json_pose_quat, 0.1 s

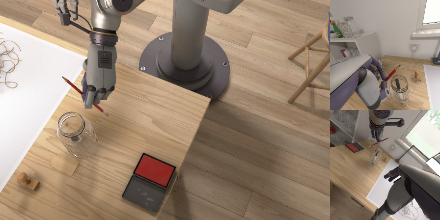R 546 0 241, 0 0 -100, 93 38 0, 106, tips 16 -12 136, 28 115 137, 5 116 138, -18 116 134. L 751 250 230, 42 -16 -89, -50 -86 -8, 0, tips 17 -41 113, 24 -58 114, 5 -33 83, -11 -29 72. Camera 920 664 987, -33 -29 -90, -68 73 1
{"right": {"position": [0.546, 0.000, 0.241], "rotation": [0.000, 0.557, 0.830, 0.000], "gripper": 0.106, "thumb": [0.016, -0.012, 0.136], "index": [0.028, 0.115, 0.137], "middle": [0.005, 0.116, 0.138], "ring": [-0.018, 0.116, 0.134]}, "left": {"position": [0.751, 0.250, 0.230], "rotation": [0.022, 0.936, -0.264, 0.231], "gripper": 0.000, "thumb": [0.017, -0.041, 0.113], "index": [0.024, -0.058, 0.114], "middle": [0.005, -0.033, 0.083], "ring": [-0.011, -0.029, 0.072]}}

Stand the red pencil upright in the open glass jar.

{"left": {"position": [0.784, 0.234, 0.259], "rotation": [0.071, 0.922, -0.217, 0.312], "thumb": [0.017, -0.044, 0.111], "index": [0.024, -0.054, 0.112]}}
